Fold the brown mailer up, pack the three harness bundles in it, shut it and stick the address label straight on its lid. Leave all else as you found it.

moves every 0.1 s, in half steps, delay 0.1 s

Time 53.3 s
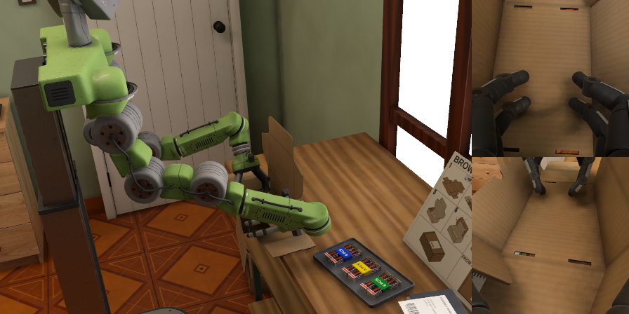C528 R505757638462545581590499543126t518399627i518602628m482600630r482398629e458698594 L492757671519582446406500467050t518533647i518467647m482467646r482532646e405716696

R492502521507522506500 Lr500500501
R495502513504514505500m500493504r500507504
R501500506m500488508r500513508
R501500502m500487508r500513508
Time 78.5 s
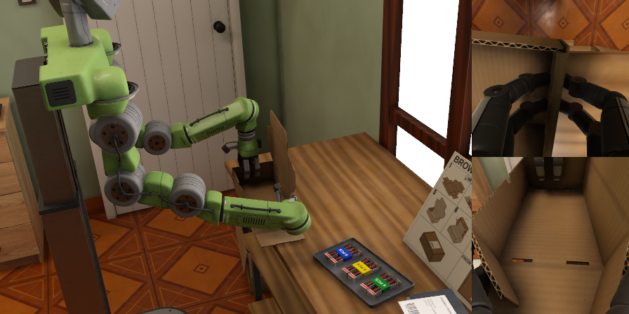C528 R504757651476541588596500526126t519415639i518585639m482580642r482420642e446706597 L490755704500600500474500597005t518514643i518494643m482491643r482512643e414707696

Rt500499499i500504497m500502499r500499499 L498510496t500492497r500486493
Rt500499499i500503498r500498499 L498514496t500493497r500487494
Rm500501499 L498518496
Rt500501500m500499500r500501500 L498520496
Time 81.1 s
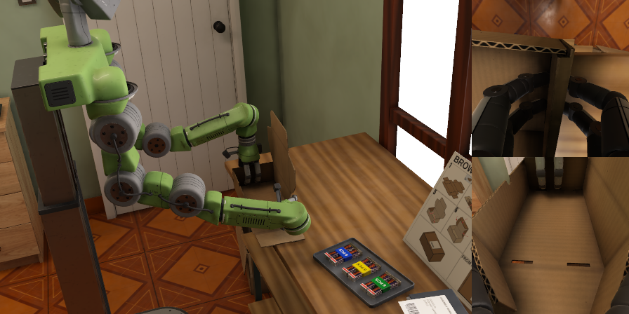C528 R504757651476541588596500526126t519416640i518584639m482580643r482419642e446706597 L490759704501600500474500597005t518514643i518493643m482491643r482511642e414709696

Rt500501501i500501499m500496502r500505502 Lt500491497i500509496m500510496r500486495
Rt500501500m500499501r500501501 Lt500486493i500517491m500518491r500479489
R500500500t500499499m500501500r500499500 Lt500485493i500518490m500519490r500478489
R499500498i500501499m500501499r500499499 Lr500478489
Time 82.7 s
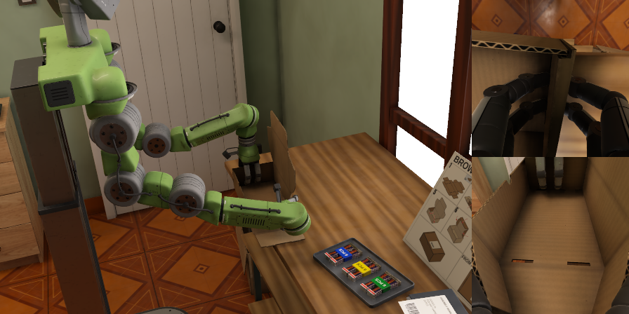C528 R504757651476541588596500526126t519411636i518589636m482586639r482414639e447706597 L490760704501600500474500597003t518513643i518494642m482491642r482511642e414709696

R503500501
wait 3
Lt500492497i500513493m500514493r500484493
Lt500495499i500509496m500510496r500489496
L496518495t500498500i500505498m500506498r500492498
L496516495t500499500i500503499m500504499r500494499
Lt500499500i500501500m500501500r500495499
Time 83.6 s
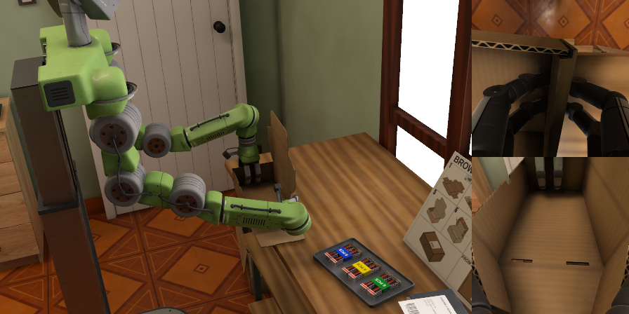C528 R504757651476541588597500526126t519410636i518589636m482586639r482414639e447706597 L490760703501600500474500597005t518515644i518494642m482492642r482512643e414709696

L497508497t500499500i500499501m500500501r500496499
Rt500500501 Lt500499500i500498501m500499500
Lt500500499i500498501m500499501r500497500
R497500499 Lt500501500m500498501
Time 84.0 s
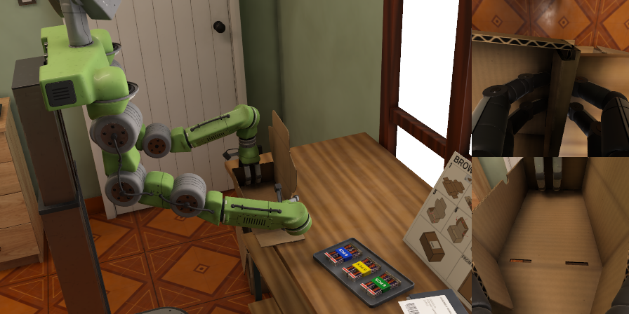C528 R505757651476541588597500526126t519410636i518589636m482586639r482414639e447706597 L490761703500600500474500597008t518516644i518493643m482491643r482513643e414709696

Lt500497500i500503500m500502500r500494499
Lt500494499i500505499m500505499r500490497
Lt500487495i500515493m500515493r500481491
L497502499t500485493i500519490m500520490r500477488
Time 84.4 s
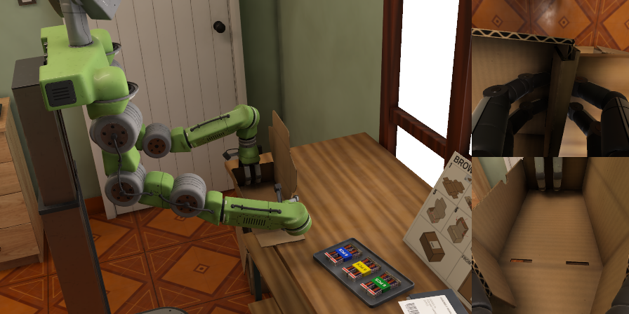C528 R504757651476541588596500526126t519410636i518589636m482586639r482414639e447706597 L490761703500600500474500597004t518514644i518494643m482492643r482512644e414709696

Ri500499500 L497500499t500489496i500514493m500515493r500482492
L497498499t500492497i500510495m500511495r500486494
Rt500501500 L498496501t500494498i500507497m500508497r500489496
Rt500501499 Lt500495499i500505498m500506498r500491497
Lt500497499i500504499m500505499r500492498
Lt500498499i500503499m500503499r500494498
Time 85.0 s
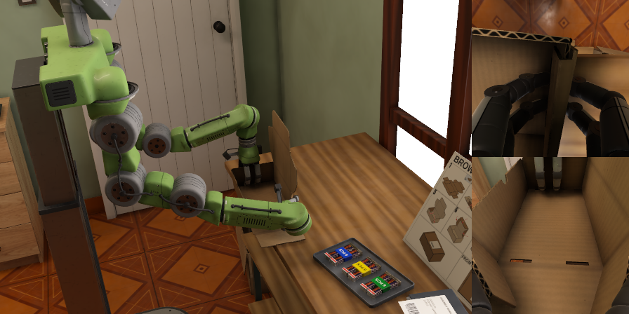C528 R504757651476541588596500526126t519411636i518588636m482586639r482414639e447706597 L490761703500600500474500597005t518515645i518494643m482491643r482512644e414709696

Lt500500499i500500499m500501500r500497499
Lt500501500i500498500m500499500r500499499
Rt500499500i500499501m500496502r500502501 Li500498501m500499501r500499500
Rt500501501i500495503m500491504r500507503 Li500500501m500500501r500499500
L498498501i500501500m500501500r500499500
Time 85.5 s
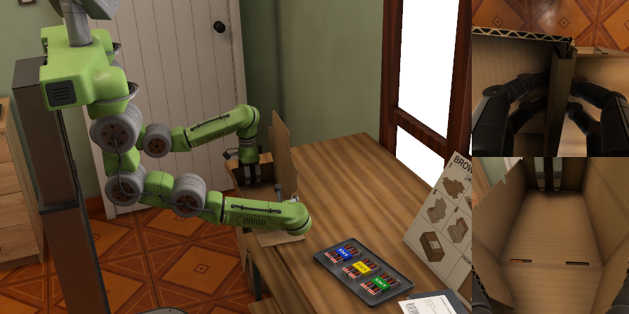C528 R504757651476541588596500526126t519410635i518588637m482584640r482415639e447706597 L490760703500600500474500597009t518516645i518491644m482489644r482513645e414709696

Rt500503502m500494503r500506503 Lt500501500i500500499m500500499r500501500
Ri500499501 L496498502t500502500i500499499m500499499
Rt500503502i500501500 Lt500502500i500498500m500498500r500502500
Rt500504503i500499501m500495503r500505503 L498498501t500503500i500497500m500496500r500503499
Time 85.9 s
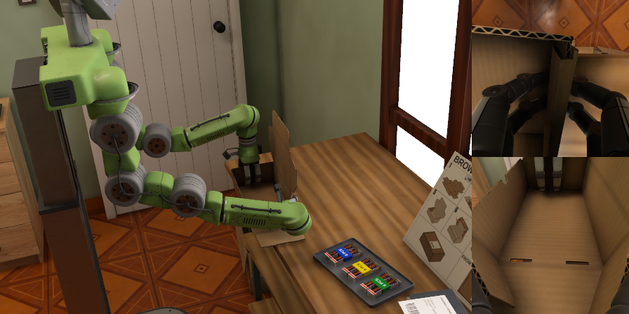C528 R504757651476541588596500526126t519411636i518584639m482580642r482419641e447706597 L490760703500600500474500597011t518518645i518490644m482488644r482515646e414709696

Rt500505503i500497502m500493503r500507503 Lt500501500i500497500
Rt500506503i500494503m500490504r500509504 Lr500502500
Rt500507504i500492504m500488505r500511505 Lt500499500
Rt500505503i500496502m500490504r500509504
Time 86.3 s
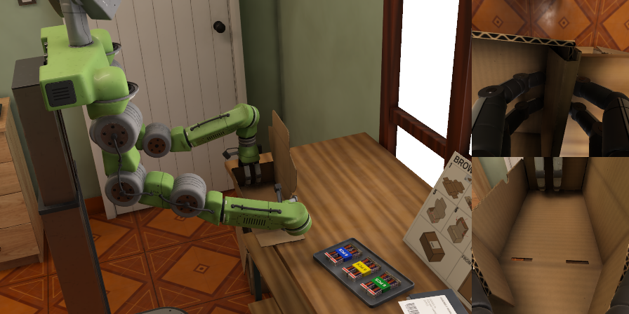C528 R504757651476541588596500526126t519414638i518582640m482579643r482421642e447706597 L490760703500600500474500597017t518519645i518487644m482484644r482517645e414709696

Rt500502501i500501500m500493503r500506503
Rt499499500i500504499m500496502r500503502
Rt499498499i500505498m500498501r500501501 Lt500499500
Rt499498499m500499501r500501500 L496500502i500501500m500501499
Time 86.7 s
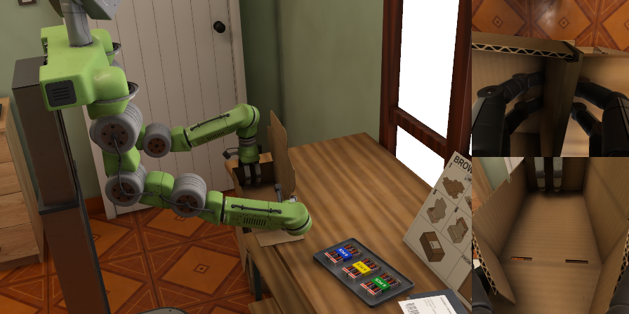C528 R504757651476541588596500527126t519414639i518583640m482578644r482420643e447706597 L490760703500600500474500597017t518519645i518487644m482484644r482518645e414709696

Rt500498499i500502499m500499500r500501500 Lm500502499
Ri500502499m500500499r500500499
Rr500499499
Rm500501499r500498499 Li500502500m500502500
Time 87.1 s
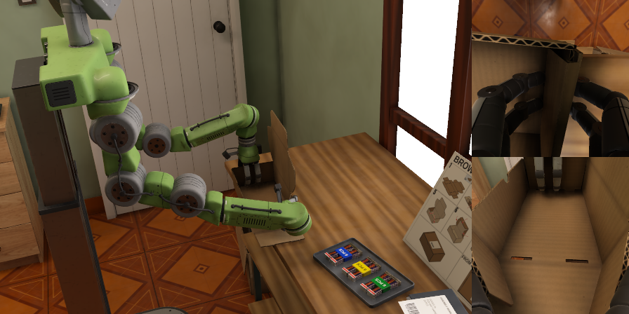C528 R504757651476541588596500526126t518411637i518586639m482579643r482419642e447706597 L490760703500600500474500597016t518519645i518487644m482484644r482518645e414709696

Rm500501500
Rm500502500 Lm500503500
L498494501500504500500t500503500i500492501m500496501r500505501
L499488503500512500500t500505501i500488502m500492502r500506501
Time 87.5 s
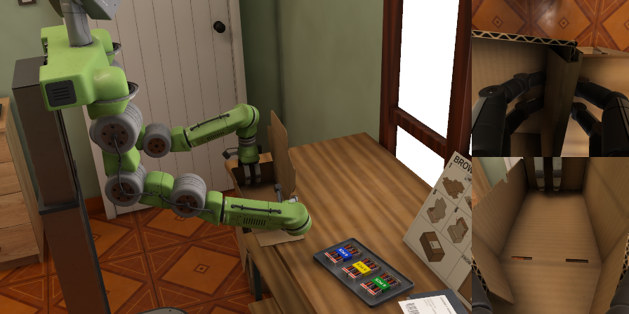C528 R504757651476541588596500526126t518411637i518587639m482581642r482418641e447706597 L490760703500600500475500597015t518519645i518488644m482485644r482518645e414709696

L500480504501512493500t500506501i500486502m500489502r500507501
L503474501505506482500t500507501i500491501m500489502r500506501
L503470497505502473500t500506500i500495500m500491500r500505500
L504468494504500470500t500505500i500498500m500494500
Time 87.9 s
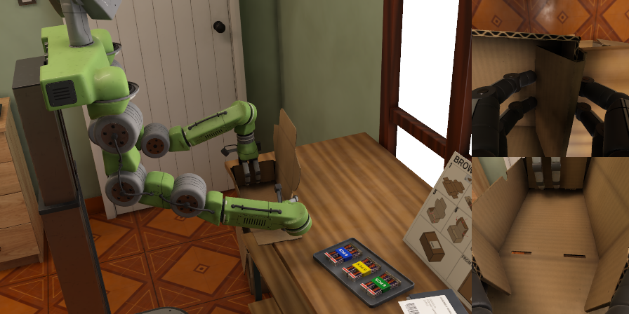C528 R505757651476541588596500526126t518411637i518587639m482582642r482418641e447706597 L491756704508600502481500598038t518527647i518473646m482473647r482526647e409711696

L505468496501500469500i500499500m500499500
L506472499500500467500i500501500m500502500r500498500
Rt500499500 L507476501500500467500t500491498i500510498m500512498r500487497
L507480501499498465500t500483496i500521494m500522494r500477493
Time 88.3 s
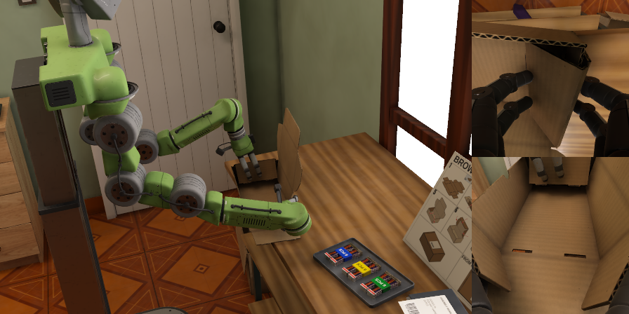C528 R504757651476541588597500526126t518411637i518588638m482582642r482418641e447706597 L493749703532595503481504598044t518532647i518472646m482471647r482529647e399715695

L505484502499498465500t500477492i500529489m500528489r500470488
Rt500501500 L503488503500498467500t500487496i500518494m500515495r500483494
L503490501502498466500t500494498i500509497m500502499r500494498
L503492501502496466500t500498500i500504499m500497501r500501500
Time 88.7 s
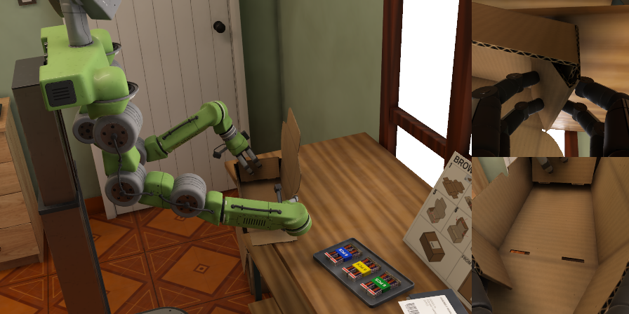C528 R505757651476540588597500526126t518410637i518588638m482582642r482418641e447706597 L495746704554584503481509598027t518523645i518480645m482486643r482517644e388720694

L503496501502496466500t500500501i500501500m500493502r500504501
L501498502502496466500t500501501i500498501m500492503r500506502
Re503498501 L498498501503496472500t500493498i500505499m500501500r500498500e455520494
L496498502t500485495i500515495m500514495r500483494
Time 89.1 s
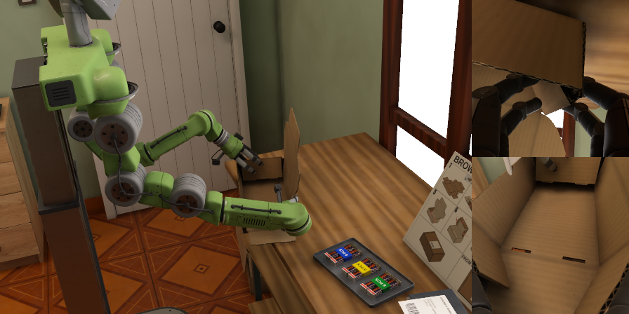C528 R505757651476540588597500526126t518411637i518588638m482582642r482418641e447706597 L496745705572569505481512598032t518527646i518479645m482480645r482521645e376724693

L498500505t500484494i500517493m500516493r500481492
L499498507t500484494i500517493m500514494r500483493
L496500506t500493497i500511496m500502499r500496498
L496498506t500493498m500502500r500497499
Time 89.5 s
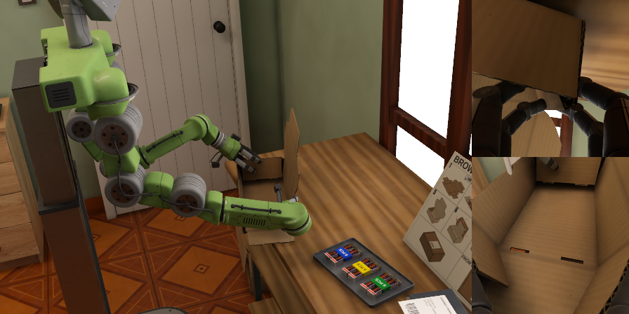C528 R504757651476541588597500526126t518411637i518588638m482582642r482418641e447706597 L496745706574567506481512597023t518521644i518482644m482489642r482512643e376725692

L496498506
hold
Rm500499500 Lm500503499
hold
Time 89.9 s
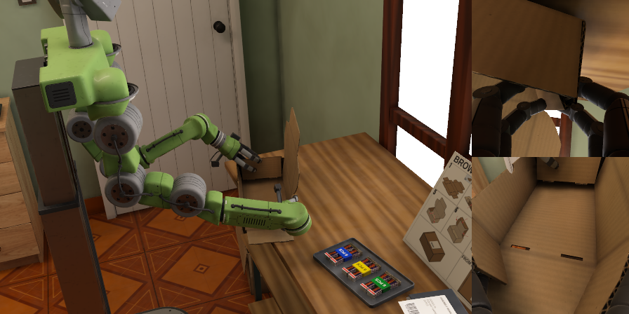C528 R504757651476541588596500526126t518411637i518587638m482581642r482418641e447706597 L496745707574567506481512597024t518522645i518482644m482488642r482513643e376724692

Li500510497
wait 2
L485504492497492499500t500491497i500512496m500505498r500494498
Rt500502501i500497501m500498501r500502501 L473508484495482498500t500485496i500518494m500511496r500488496
R496498502t500505503i500492504m500493503r500508504 L467512480495478498500
R497498503t500507504i500492504m500492504r500509504 L467512480492478497500t500484495i500518494m500512495r500487495
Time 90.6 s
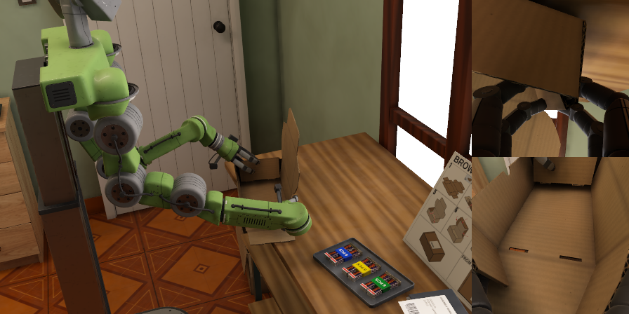C528 R504757651476541588596500527126t518410636i518586639m482580643r482418642e447706597 L492746705574566511473514595022t518522645i518483644m482489642r482512643e370724693

R498498505500502500500i500495502 L467514480492478497500t500481493i500520492m500515493r500484493
R499500507i500499500 L470512479493482499500t500484494i500516494m500512495r500486494
Rt501511507i500493504m500494503r500506503 L481506482500496500500t500494498i500505498m500504498r500495498
Rt501511507i500496503m500497502r500502502 L494502487508512503500t500499500i500498500m500499500r500501500
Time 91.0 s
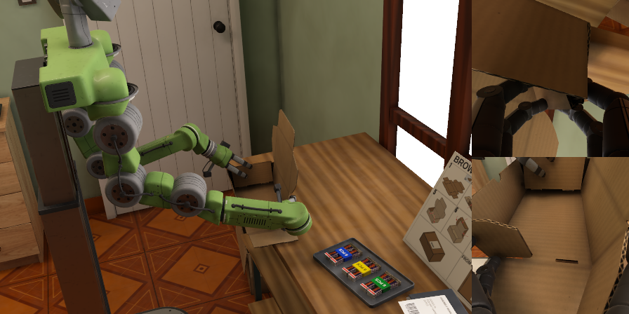C528 R504757651474541588596500528126t517408635i518580641m482573646r482426645e448705597 L486748702573566518461518590022t518524647i518486644m482490642r482513644e365723694

Ri500497503m500499501r500500501 L498504490512522503500t501500499i500497500m500497500
Rt501515509i500497503m500498501r500502502 L498504492513522505500t501500499i500497500m500495501r500499499
Rt501514508i500498502m500499500r500502501 L497504493513514505500t500500499i500497500m500496501r500498499
Rr500501501 L499502494513506505500t500503500i500492501m500491502r500502499
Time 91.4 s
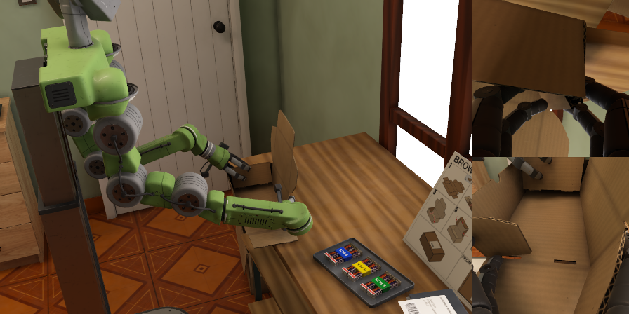C528 R504757651474540588596500528126t517409637i518576645m482570648r482428647e448705597 L486749700573567515473508596030t518527647i518482645m482488642r482521646e365723694

Ri500499500m500501499 L499502494511502504500t500504500i500489501m500487503r500505500
R499500507t501511506i500499500m500500499 L498500496508500503500t501500500i500495502m500495504r500501500
L497500499505500502500t500499500i500497501r500501500
Rt501499498i500510494m500515492r500487492 L496500502t500499500i500499501m500502502
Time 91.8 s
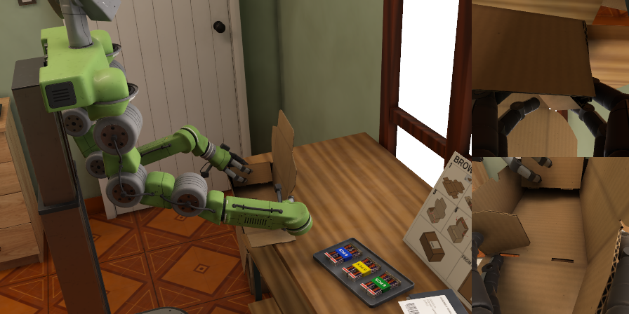C528 R504757651475541588596500528126t518417642i518575646m482569647r482428648e447706597 L486749700572567519474501597043t518532647i518473646m482478646r482529646e366724695

Rt501499498i500508496m500515493r500488493 L497498503m500504500
Rt500497497i500508495r500489493 L496498506m500505500r500499500
Rt500508505i500496503m500498502r500502502 L497496508m500505500
Rt500504503i500501500m500500501r500500501 L496496506m500505500
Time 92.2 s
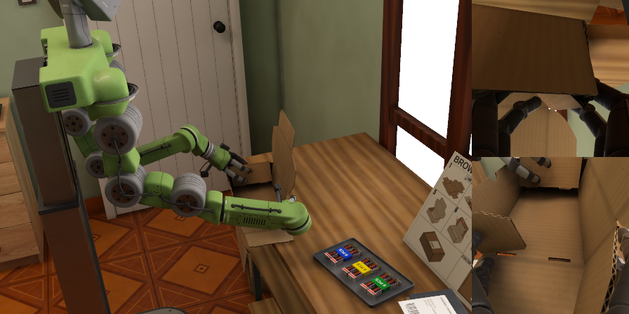C528 R504757652476541588596500526126t518415639i518583641m482583641r482417641e447706597 L485749701572567519474500597045t518532647i518472647m482483647r482529647e365723694

Rt501500500i500504498m500504498r500497498 L497496503m500505500
Lm500505500
Rt500497497m500504497 Lm500505500
R498498501500500500500t500498498 Lm500505500
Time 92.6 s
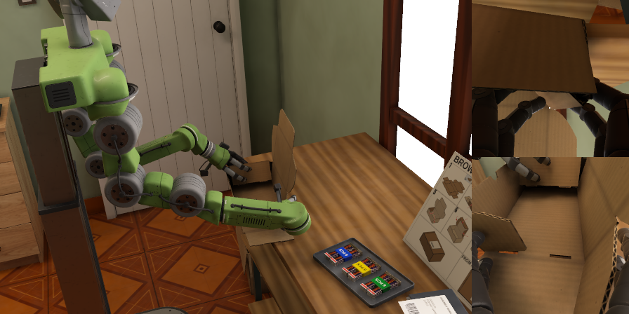C528 R504757652476541588597500526126t519416640i518585640m482585640r482416640e447706597 L485748702572567519474500597045t518533647i518472647m482488647r482529647e365723694

Lm500505500
Rt500499500 Lm500505500
Lt500491498i500511497m500509496r500489498
R497500499 Lt500482495i500524492m500519489r500477493
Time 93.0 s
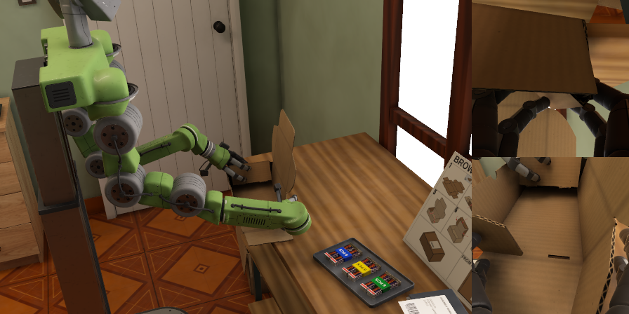C528 R504757652476541588596500526126t518413639i518586640m482586639r482414639e447706597 L485748702572567519474500597045t518532647i518472647m482494647r482529647e365723694

R496500500 L500500500t500475491i500534486m500527481r500467486
Lt500478492i500526489m500526482r500470487
L497500503i500521492
Rt501501501 Li500518493m500523485
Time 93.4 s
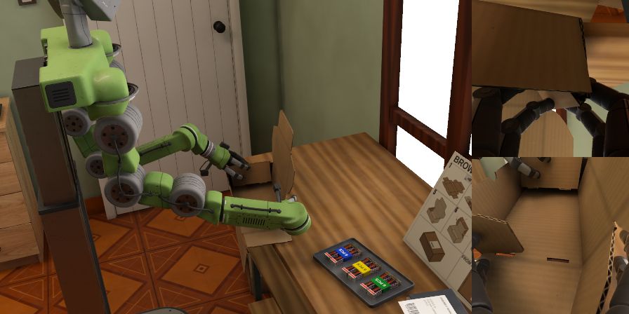C528 R504757652476541588596500527126t518413639i518586640m482586639r482414639e446706597 L485748702572567518474501597028t518527646i518483644m482498643r482523645e365723694

hold
L498500501
hold
Rt500501501
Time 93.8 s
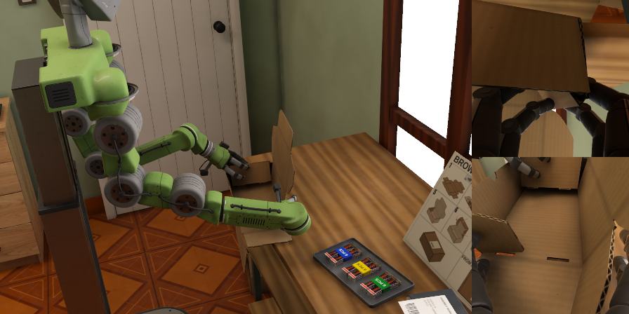C528 R504757652476541588596500527126t519413639i518586640m482586639r482414639e446706597 L485748702572567518475501597028t518527646i518483644m482498644r482523645e365723694

hold
Rt500502500
hold
Ri500499500
R499498498t501495496i500505496m500506496r500494496
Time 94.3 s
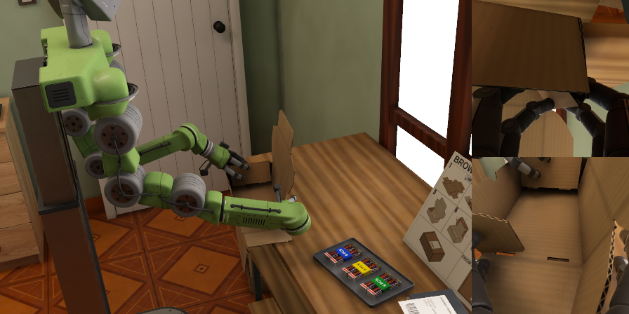C528 R504757652476541588596500527126t518414639i518586640m482586639r482414639e446706597 L485748702572567518475501597028t518526646i518483644m482498644r482523645e365723694

R499498494t501488490i500512492m500512492r500488492
R498498492t501483485i500516490m500516490r500484490
R498500490t500485485i500512492r500488492
R493500490499506498500t499494495
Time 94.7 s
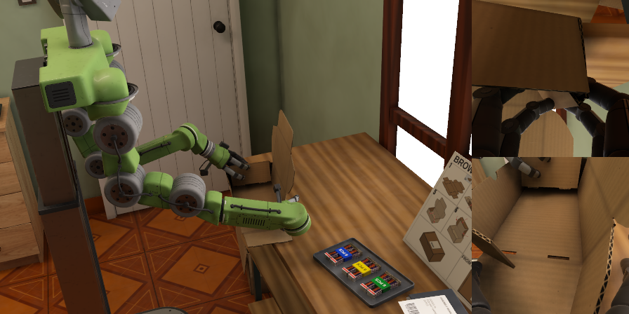C528 R504757650476541588596500526126t519402628i518599631m482599631r482401631e446706597 L485748702572567518475502597028t518526646i518483644m482498644r482523645e365723694

R483502492497512499500t499497498
R471502494496516500500t499498499
R464500494497518499500t500498499
R468500506499516498500
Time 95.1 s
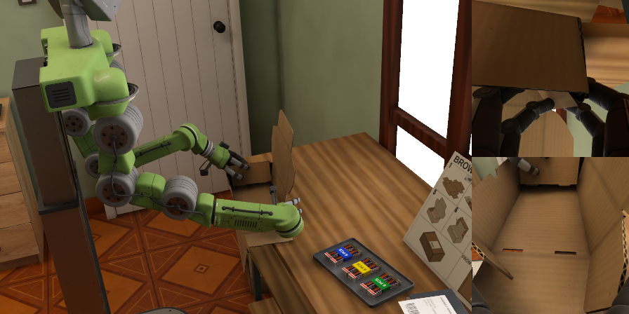C528 R500758649484543589599500517126t518400628i518602629m482603629r482398629e434708597 L485748702572567518474502597028t518526646i518482644m482498644r482523645e365723694

R477502526503508501500
R486502537505500502500
R493502541t500501500m500499500r500501500
R496500530502500499500t500506505m500493504r500507504
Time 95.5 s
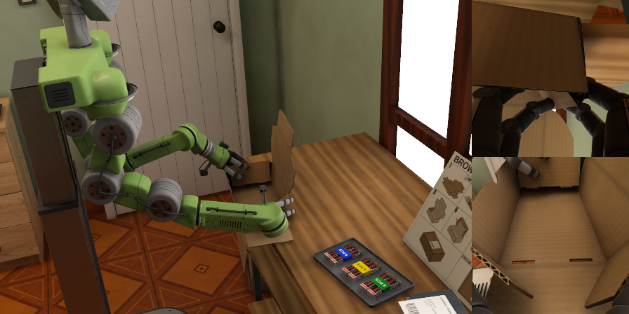C528 R496758654489541590599500512126t518399627i518603628m482603629r482398629e430709598 L485748702572567518474501597028t518526646i518482644m482498644r482523645e365723694

R496498511t500512510m500487508r500512508
R494498501t500509508m500487508r500513508
R497496497t500501500i500497502m500497502r500503502
Rt500503501i500490508m500497502r500504502
